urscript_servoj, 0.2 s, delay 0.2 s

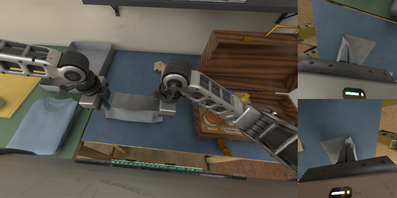R joints 40 18 -61 119 -130 113 170, 310 -29 76, 0 7 -100, -100 1 0, 2. L joints 98 57 -123 130 78 -63 -16, 314 196 75, 0 -8 -100, 100 -1 0, 2. Torso joints 428. Base. Head 5 58. Camera 109 6 486, 53 5 -85, 9 -100 0
servoj([0.7004, 0.3166, -1.0660, 2.0818, -2.2664, 1.9655, 2.9632]) # right
rq_move(250) # right
servoj([1.7186, 0.9899, -2.1428, 2.2744, 1.3551, -1.1069, -0.2776]) # left
rq_move(250) # left
set_torso([0.428])
set_base([0.000, 0.000, 0.0000])
set_head([0.0869, 1.0110])

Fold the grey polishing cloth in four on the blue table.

servoj([0.7171, 0.3207, -1.0678, 1.9617, -2.2831, 1.8867, 2.8710]) # right
rq_move(242) # right
servoj([1.6696, 0.9334, -2.1311, 2.1443, 1.3745, -1.0656, -0.3458]) # left
rq_move(243) # left
set_base([0.000, 0.000, -0.0003])
